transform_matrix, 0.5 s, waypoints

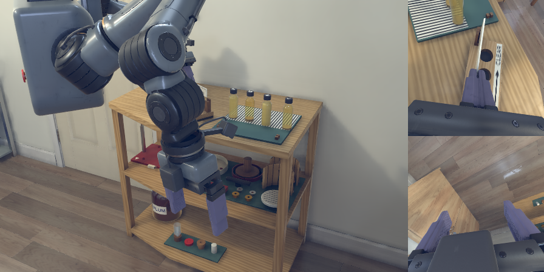R 150 -621 232, 13 -4 -99, -37 92 -9, 94. L 523 380 125, 11 -64 -76, -99 -17 0, 2. Base. Camera -55 -1152 659, 34 83 -44, 92 -39 -2
right matrix: -0.919 -0.372 0.133 0.150 -0.380 0.924 -0.040 -0.621 -0.108 -0.087 -0.990 0.232; gripper: 0.094
left matrix: 0.133 -0.985 0.109 0.523 -0.753 -0.172 -0.636 0.380 0.645 0.003 -0.764 0.125; gripper: 0.002
base: 0.000 0.000 0.000

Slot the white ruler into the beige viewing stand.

right matrix: -0.919 -0.372 0.133 0.151 -0.380 0.924 -0.040 -0.621 -0.108 -0.087 -0.990 0.233
left matrix: 0.134 -0.985 0.107 0.525 -0.760 -0.172 -0.626 0.379 0.635 0.003 -0.772 0.113; gripper: 0.000
